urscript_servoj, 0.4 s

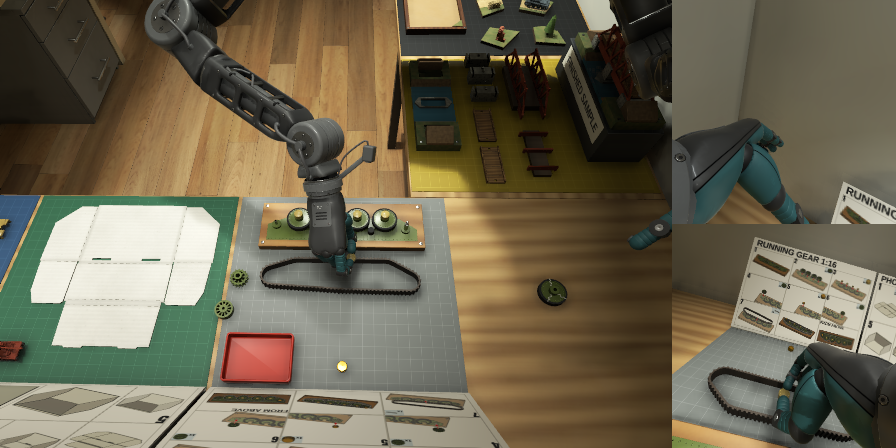R joints 45 50 -65 107 28 -54 78, 577 -164 45, 11 31 -94, 98 -16 6, 4, tips 18 33 106, 19 59 108, 7 45 63, -10 43 56. L joints 57 21 -29 90 15 -72 86, 750 164 371, 59 -51 -63, -73 -67 -15, 96, tips 15 12 123, 21 -106 124, 4 -106 125, -13 -107 122. Torso joints 496. Base. Camera 926 -165 748, -52 -3 -86, -2 100 -2
servoj([0.7843, 0.8720, -1.1389, 1.8621, 0.4929, -0.9483, 1.3646]) # right
rq_move(245) # right
set_thumb([0.018, 0.033, 0.106]) # right
set_index([0.019, 0.059, 0.108]) # right
set_middle([0.007, 0.045, 0.063]) # right
set_ring([-0.010, 0.043, 0.056]) # right
servoj([0.9885, 0.3729, -0.5136, 1.5786, 0.2562, -1.2624, 1.4955]) # left
rq_move(0) # left
set_thumb([0.015, 0.012, 0.123]) # left
set_index([0.021, -0.106, 0.124]) # left
set_middle([0.004, -0.106, 0.125]) # left
set_ring([-0.013, -0.107, 0.122]) # left
set_torso([0.496])
set_base([0.000, 0.000, 0.0000])

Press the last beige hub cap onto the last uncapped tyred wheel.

servoj([0.7872, 1.1534, -1.2073, 2.0251, 0.7888, -0.6753, 1.0225]) # right
rq_move(255) # right
set_thumb([0.018, 0.038, 0.103]) # right
set_index([0.020, 0.053, 0.105]) # right
servoj([0.9901, 0.3724, -0.5137, 1.5783, 0.2558, -1.2639, 1.4956]) # left
